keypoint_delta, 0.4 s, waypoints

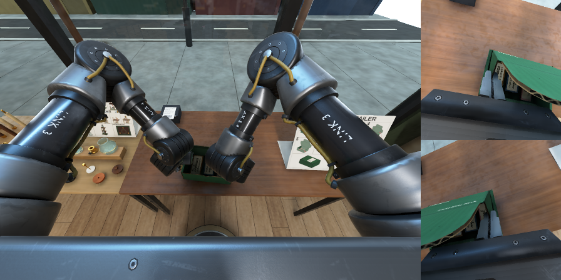R 97 541 313, 7 81 58, 99 2 -13, 2. L -119 542 337, 6 81 59, 100 -2 -9, 2. Base. Head 0 52. Camera 696, 0 79 62, 100 0 0

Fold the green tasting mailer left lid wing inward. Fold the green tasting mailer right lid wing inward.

R500504498505497503496497504 L501502498494499503503498502 B500500500
